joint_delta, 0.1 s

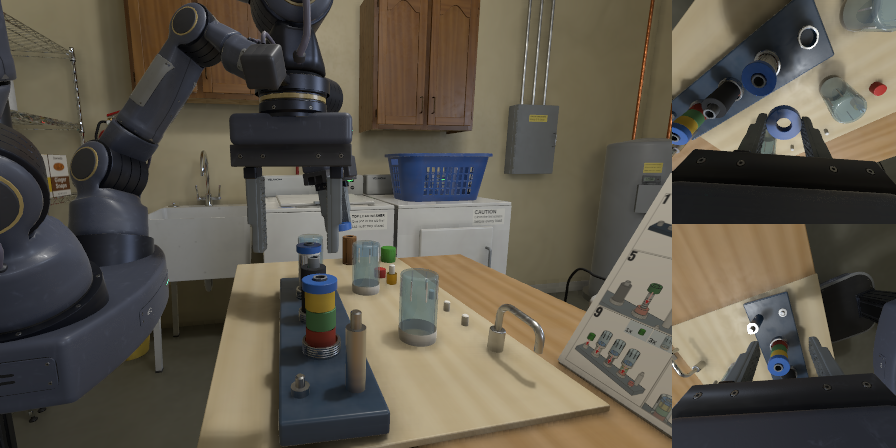R joints -23 7 -32 112 -19 60 -72, 371 -302 204, 0 0 -100, -95 30 0, 63. L joints -32 43 1 86 -19 53 -1, 489 -48 174, 12 -12 -99, 70 71 0, 43. Torso joints 571. Base. Camera 315 -646 280, 27 95 -17, 96 -27 0

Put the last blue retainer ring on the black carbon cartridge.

L426499499531496462586490 B500500500
